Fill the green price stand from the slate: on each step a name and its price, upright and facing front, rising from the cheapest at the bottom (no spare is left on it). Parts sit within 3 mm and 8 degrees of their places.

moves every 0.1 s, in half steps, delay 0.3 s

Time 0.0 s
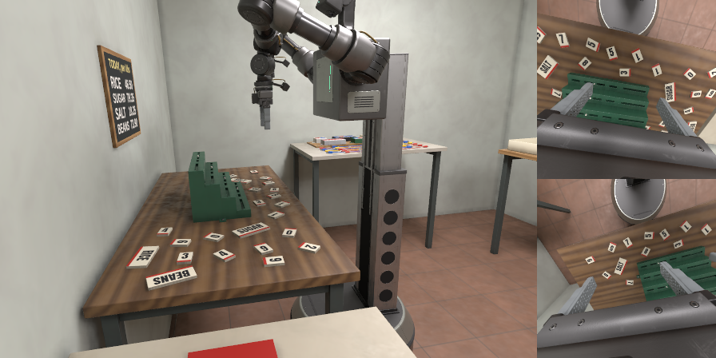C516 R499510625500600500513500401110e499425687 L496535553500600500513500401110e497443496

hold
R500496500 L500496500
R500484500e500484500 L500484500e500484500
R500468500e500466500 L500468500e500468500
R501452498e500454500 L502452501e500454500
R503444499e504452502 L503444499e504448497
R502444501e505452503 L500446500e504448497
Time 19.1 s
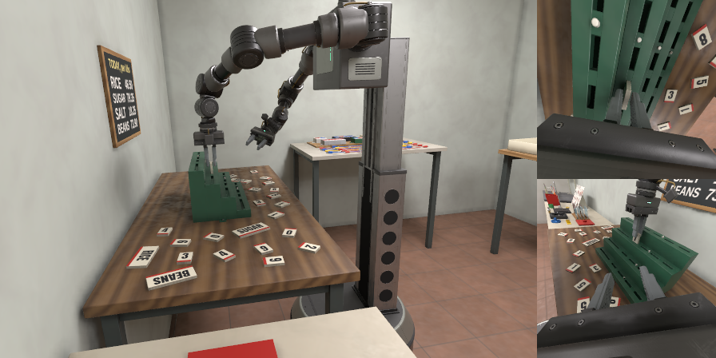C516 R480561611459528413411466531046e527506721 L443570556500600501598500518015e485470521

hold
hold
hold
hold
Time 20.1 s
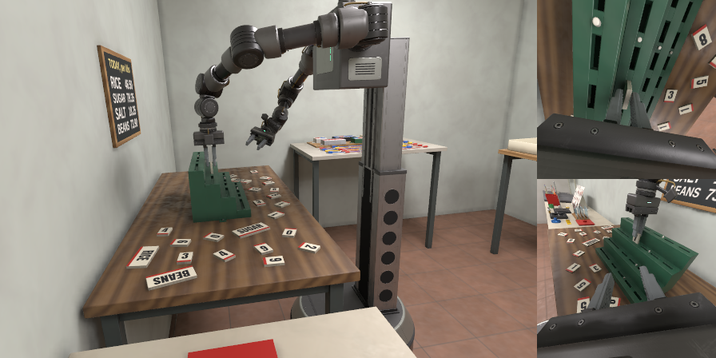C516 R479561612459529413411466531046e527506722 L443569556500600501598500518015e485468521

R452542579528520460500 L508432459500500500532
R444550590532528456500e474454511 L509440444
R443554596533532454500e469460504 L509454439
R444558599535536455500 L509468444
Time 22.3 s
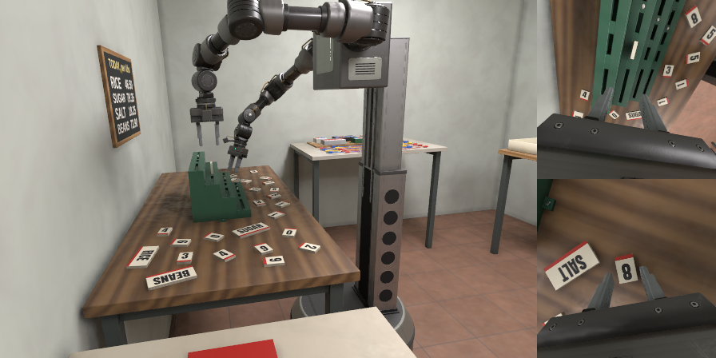C516 R449602664470591472432500573046e509501714 L446547538500600501598500518047e486451499

R501512498
hold
hold
R501500503
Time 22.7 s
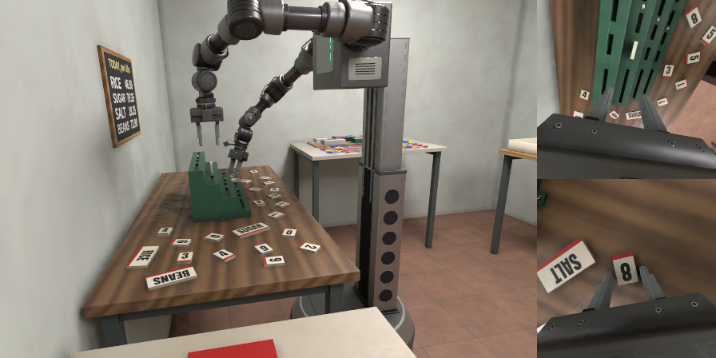C516 R449607664470591472432500574036e508503712 L446547538500600501598500518047e486451499

R501492503
R500480500
R501460494
R505444487500502500500
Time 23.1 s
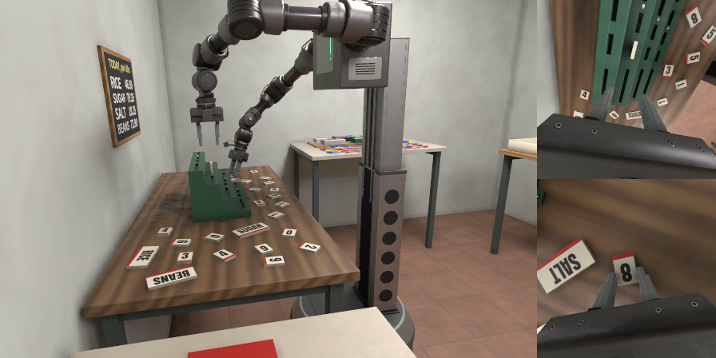C516 R449607664470591472432500574035e509503712 L446547538500600501598500518047e486451499

R510432469495518497500
R514432451488538494500
R519446438480556492500
R521458434476566490500e503506499
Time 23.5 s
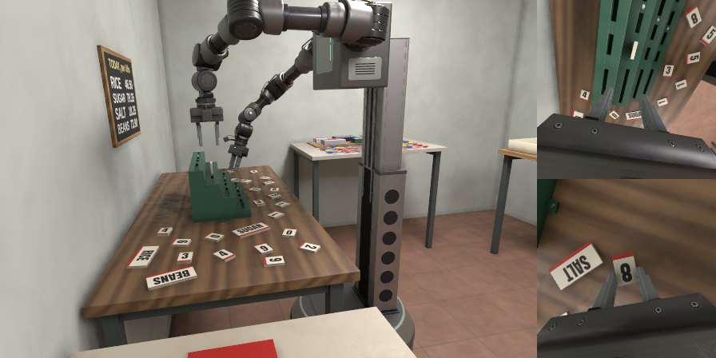C516 R450596661469591473436501577035e510498716 L446547538500600501598500518047e486451499

R519468433472572490500e501514494
R517472437470574489500
R519478438467576490500
R518480439467574490500
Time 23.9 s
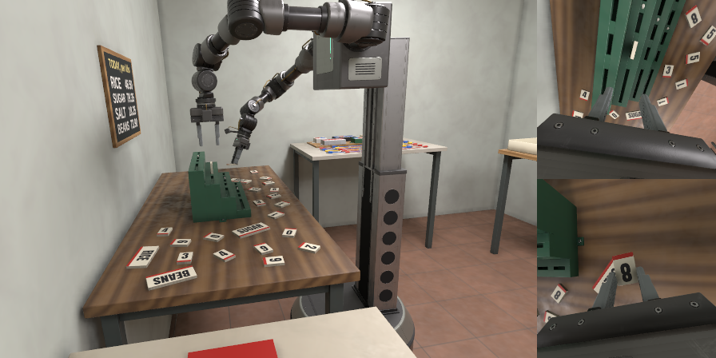C516 R454587649463589473475518595035e510499716 L446547538500600501598500518047e486451499

R517482437464574490500
R515484436463576489500
R517488437460576490500
R517488437458576489500
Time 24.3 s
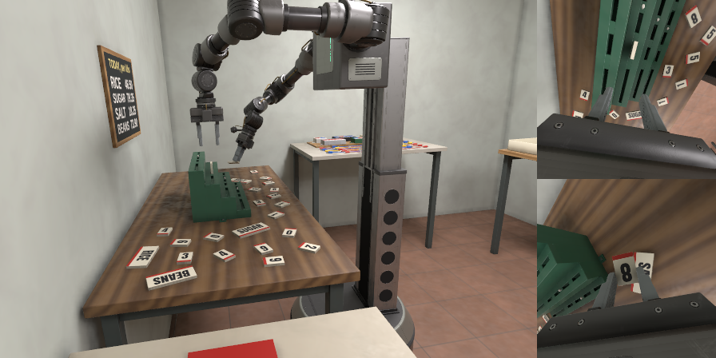C516 R457583636455586474528541587035e511505712 L446547538500600501598500518047e486451499

R516490439455574490500
R515490436453574491500
R515494438453572491500e526556459
R515494440455568492500
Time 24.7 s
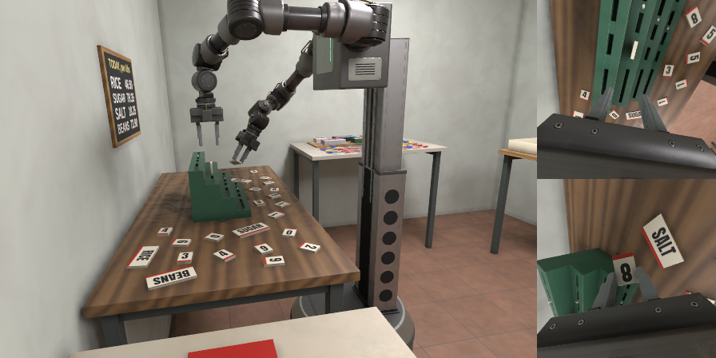C516 R461580623448582475568557546035e513516705 L446547538500600501598500518047e486451499

R512496447458558494500
R511498454464550495500
R507498461469542495500
R507498465471538496500
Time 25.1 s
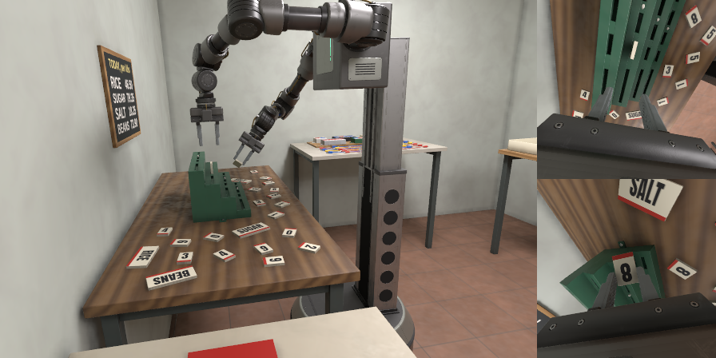C516 R464579611441577476581558489035e519527697 L446547538500600501598500518047e486451499

R505498469472536497500
R504498466472536497500
R503500463470538498500
R505502460465540498500
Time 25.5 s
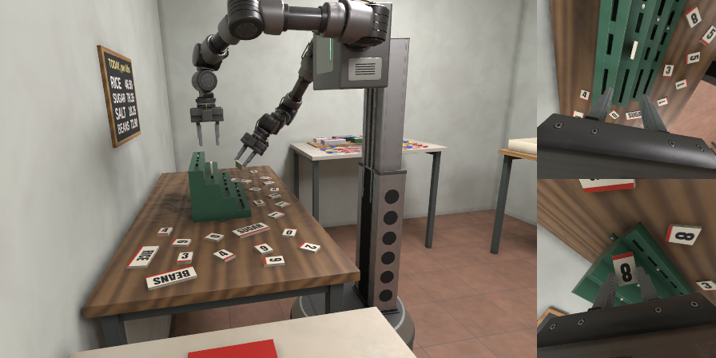C516 R465579603437575477575549455035e521533689 L446547538500600501598500518047e486451499

R506504454459546497500
R505506446454552494500
R506510437449556494500
R502516431445558496500e539540403
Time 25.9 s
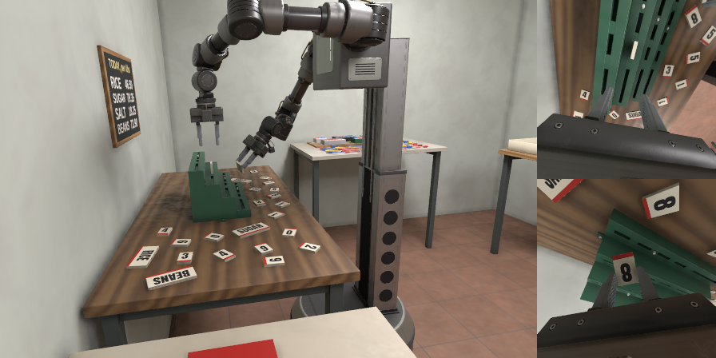C516 R466579595433571478559532426035e521538678 L446547538500600501598500518047e486451499

R499524432450552496500
R493530440459540497500
R486532454474524498500
R483534468488510498500
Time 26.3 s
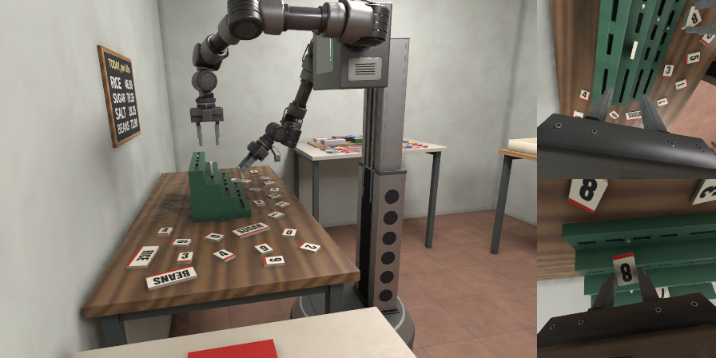C516 R467583581427566480525498403035e528546658 L446547538500600501598500518047e486451499

R486526484
R489516494
R496506498
hold
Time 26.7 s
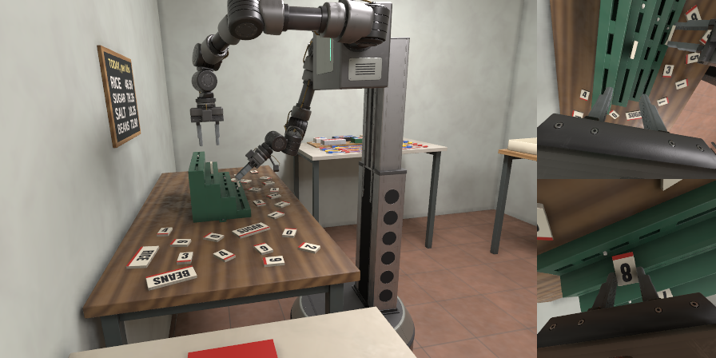C516 R464589574426564481514486402035e532548650 L446547538500600501598500518047e486451499

R500500500
hold
hold
R500502500
R503506499
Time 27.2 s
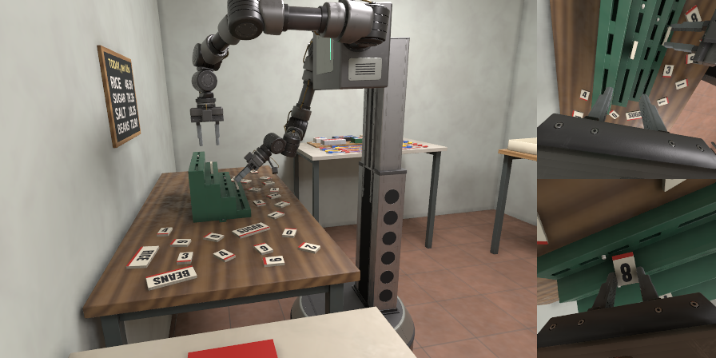C516 R463590574426564480514486402035e532548650 L446547538500600501598500518047e486451499

R504510500
R503510499
R499510502
R496508503
R495506504498500504500
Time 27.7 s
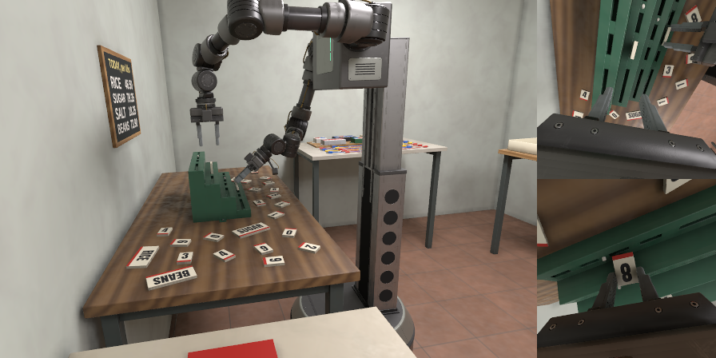C516 R464592574426564480514486402035e532548650 L446547538500600501598500518047e486451499

R498506504499500506500
R503504504500500513500
R504506505502498517500
R504506502504498518500e504502493
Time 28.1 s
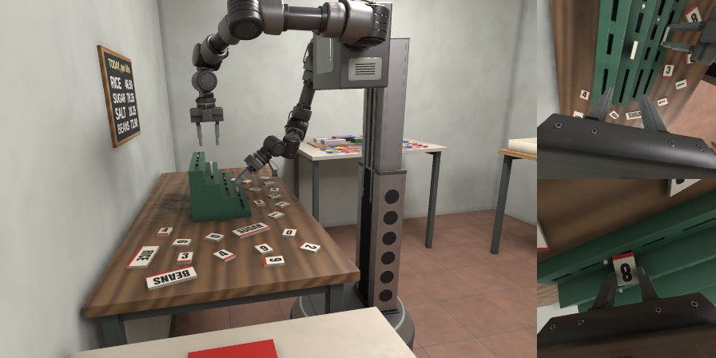C516 R463593574425563480514486402035e533548651 L446547538500600501598500518047e486451499

R504504500504500518500
R505504498506500519500
R505504498509500518500
R505506498509500518500
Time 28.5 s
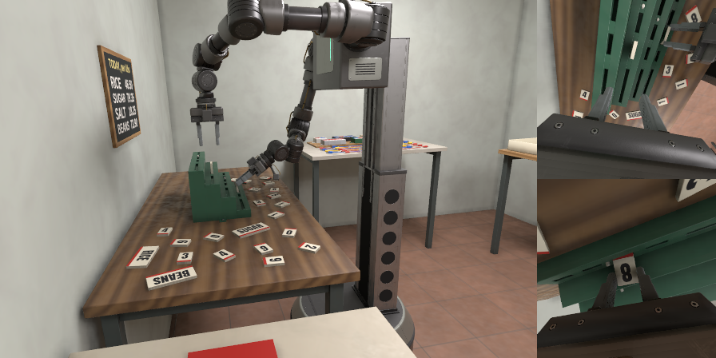C516 R464594575418554480517489402035e535549649 L446547538500600501598500518047e486451499

R505504498506498514500
R505504498506498510510
R504502497503500506500
hold
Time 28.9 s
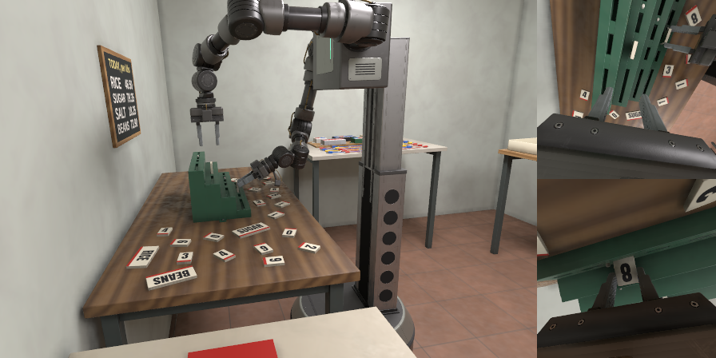C516 R465595574412544483518497402035e537550645 L446547538500600501598500518047e486451499

hold
hold
hold
hold
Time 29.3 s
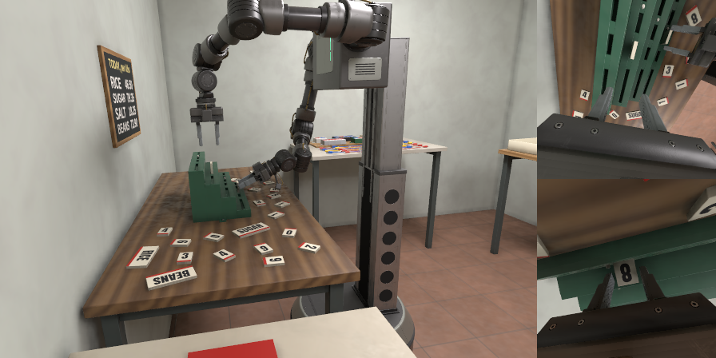C516 R465596574410541483518500402045e538550644 L446547538500600501598500518047e486451499

hold
hold
hold
hold
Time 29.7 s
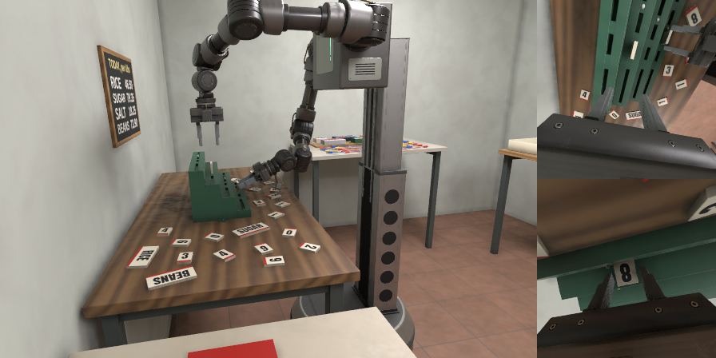C516 R465596574411541483518499402045e538550644 L446547538500600501598500518047e486451499

hold
hold
hold
hold
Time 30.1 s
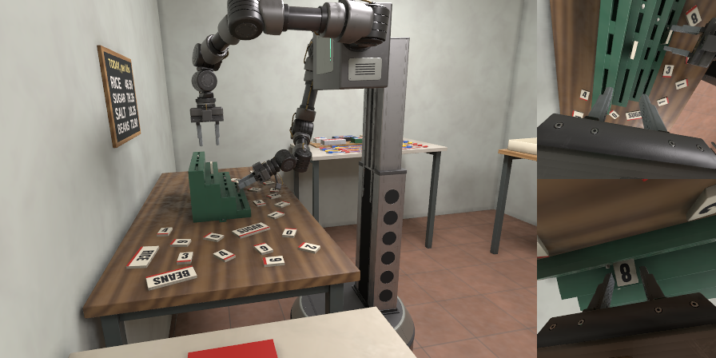C516 R465596574411541483518499402045e538550644 L446547538500600501598500518047e486451499

hold
hold
hold
hold
hold
